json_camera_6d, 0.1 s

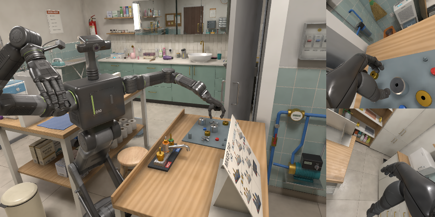R -357 -27 743, 4 93 37, 72 23 -65, 96, tips 15 -12 123, 21 106 124, 4 106 125, -13 107 122, -28 104 102. L 343 51 1432, 9 93 37, -100 9 2, 50, tips 15 -14 125, 24 -79 126, 6 -80 126, -10 -40 66, -21 -39 60. Base. Camera 703, -4 -93 -37
{"right": {"position": [-0.357, -0.027, 0.743], "rotation": [0.691, -0.295, 0.660, 0.722, 0.232, -0.652], "gripper": 0.096, "thumb": [0.015, -0.012, 0.123], "index": [0.021, 0.106, 0.124], "middle": [0.004, 0.106, 0.125], "ring": [-0.013, 0.107, 0.122], "little": [-0.028, 0.104, 0.102]}, "left": {"position": [0.343, 0.051, 1.432], "rotation": [0.015, 0.366, -0.930, -0.996, 0.089, 0.019], "gripper": 0.050, "thumb": [0.015, -0.014, 0.125], "index": [0.024, -0.079, 0.126], "middle": [0.006, -0.080, 0.126], "ring": [-0.010, -0.040, 0.066], "little": [-0.021, -0.039, 0.060]}, "base": [0.000, 0.000, 0.000]}

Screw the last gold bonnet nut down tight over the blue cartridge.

{"right": {"position": [-0.357, -0.027, 0.743], "rotation": [0.691, -0.295, 0.660, 0.722, 0.232, -0.652], "gripper": 0.096, "thumb": [0.015, -0.012, 0.123], "index": [0.021, 0.106, 0.124], "middle": [0.004, 0.106, 0.125], "ring": [-0.013, 0.107, 0.122], "little": [-0.028, 0.104, 0.102]}, "left": {"position": [0.372, 0.044, 1.458], "rotation": [0.332, 0.339, -0.880, -0.939, 0.206, -0.274], "gripper": 0.050, "thumb": [0.015, -0.014, 0.125], "index": [0.024, -0.079, 0.126], "middle": [0.006, -0.080, 0.126], "ring": [-0.010, -0.041, 0.066], "little": [-0.021, -0.039, 0.060]}, "base": [0.000, 0.000, 0.000]}
